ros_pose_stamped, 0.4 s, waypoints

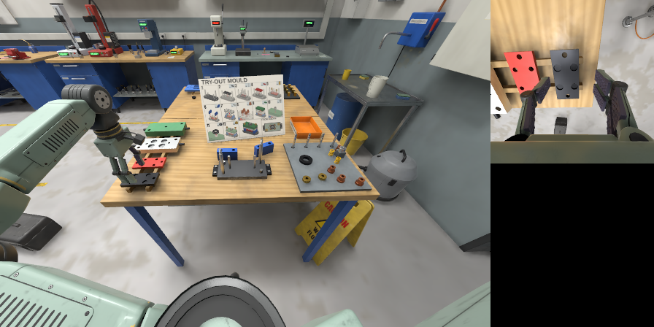R 743 202 91, 0 0 -100, -95 32 0, 76. Base. Camera 234 -27 494, 69 -24 -68, -33 -94 0
pose: {position: {x: 0.7434, y: 0.2024, z: 0.0913}, orientation: {x: 0.584, y: -0.812, z: 0.000, w: 0.002}}
gripper: {position: 0.0758}
base: {forward: 0.0000, left: 0.0000, turn_left: 0.000}

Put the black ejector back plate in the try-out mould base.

pose: {position: {x: 0.7624, y: 0.2199, z: 0.0606}, orientation: {x: 0.605, y: -0.796, z: 0.001, w: -0.001}}
